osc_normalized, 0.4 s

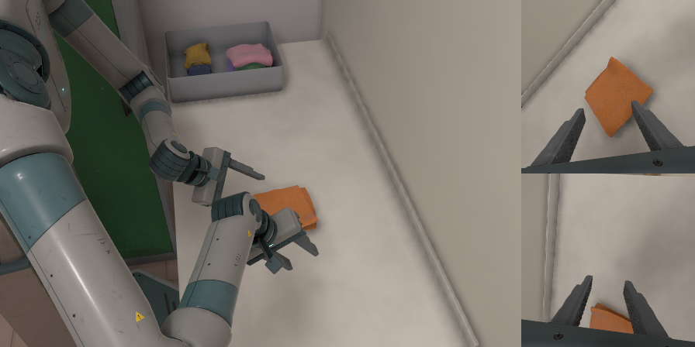R 502 -315 140, 52 9 -85, -86 5 -51, 53. L 473 -83 94, 72 1 -70, -46 -75 -48, 79. Base. Camera 258 -855 1029, 20 65 -73, 95 -30 -1

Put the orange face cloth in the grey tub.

[0.041, -0.094, 0.049, -0.016, 0.036, 0.016, 0.17, 0.042, -0.021, -0.013, -0.256, -0.003, 0.238, -0.36, 0.000, 0.000, 0.000]
